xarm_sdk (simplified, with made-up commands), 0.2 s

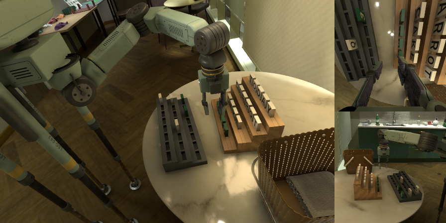R 703 -105 909, 0 0 -100, 100 -7 0, 39. Base. Camera 596 -577 1346, -9 75 -65, 98 -6 -19
arm.set_servo_cartesian([703.1, -105.0, 909.1, 179.8, 0.0, 86.0])
arm.set_gripper_position(278)
base.move(0.0, 0.0, 0.0)

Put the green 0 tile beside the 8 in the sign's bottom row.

arm.set_servo_cartesian([665.1, -101.9, 927.1, 179.8, 0.0, 86.0])
arm.set_gripper_position(561)
